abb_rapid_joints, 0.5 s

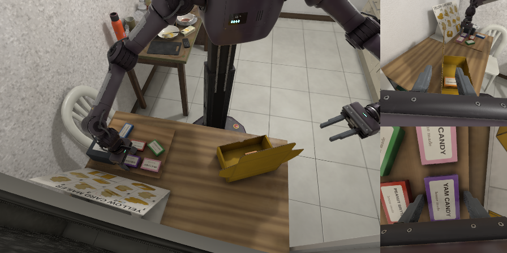R joints 3 53 -3 53 -68 -22 -16, 354 -556 24, 5 11 -99, 91 -41 -1, 74. L joints 39 47 -31 70 -84 32 9, 526 193 301, 5 -93 -37, -100 -5 -1, 44. Torso joints 909. Base. Camera 804 -309 906, -55 6 -83, 18 98 -5
T_ROB_R: MoveAbsJ [2.8,53.2,-3.1,52.9,-68.4,-21.9,-15.9], vmax, fine, tool0;
T_ROB_R: g_MoveTo 73.9;
T_ROB_L: MoveAbsJ [39.2,46.9,-30.6,69.9,-83.5,31.7,8.6], vmax, fine, tool0;
T_ROB_L: g_MoveTo 43.6;
Set_torso [908.6];
Set_base [0.0,0.0,0.0];

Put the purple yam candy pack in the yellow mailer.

T_ROB_R: MoveAbsJ [2.7,53.3,-3.1,53.3,-68.3,-22.3,-15.6], vmax, fine, tool0;
T_ROB_R: g_MoveTo 44.9;
Set_base [0.1,0.0,0.0];
